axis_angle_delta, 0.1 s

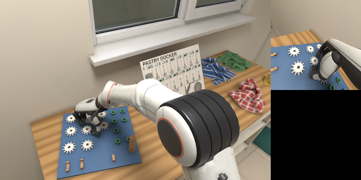R 722 207 31, -7 8 -99, 80 60 0, 32, tips 22 29 159, 22 103 161, 9 62 105, -14 57 94, -30 56 84. Base. Camera 165 193 725, 71 -28 -65, -33 -94 4

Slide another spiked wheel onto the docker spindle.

position: 1.0 0.0 -1.4; rotation: 0.27 -0.90 -0.35 0.2; gripper: 3.2; thumb: 0.0 0.0 0.0; index: 0.0 0.0 0.0; middle: 0.0 0.0 0.0; ring: 0.0 0.0 0.0; little: 0.0 0.0 0.0
base: 0.0 0.0 0.0
